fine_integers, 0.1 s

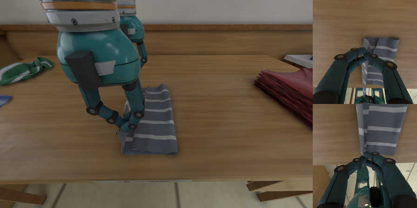R 321 65 890, 0 0 -100, 3 -100 0, 0, tips 0 -4 145, 12 5 146, -12 6 146. L 541 78 892, -1 -1 -100, 0 -100 1, 0, tips 0 6 145, 12 -5 147, -12 -2 145. Base. Head 0 42. Camera 192 0 1050, 74 0 -67, 0 -100 0
32068,6533,89029,31394,489,-29,0,0,-433,14517,1152,489,14628,-1151,628,14635,54135,7782,89185,31338,56,-179,0,0,617,14475,1151,-514,14670,-1152,-212,14539,0,0,0,-5,7334

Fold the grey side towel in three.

32060,4057,88531,31366,493,-86,0,0,2214,12768,1152,-1519,13548,-1152,-1450,13540,54232,5230,88858,31330,70,-125,0,0,-1912,12891,1152,1606,13485,-1152,1642,13465,1,-10,0,-5,7330
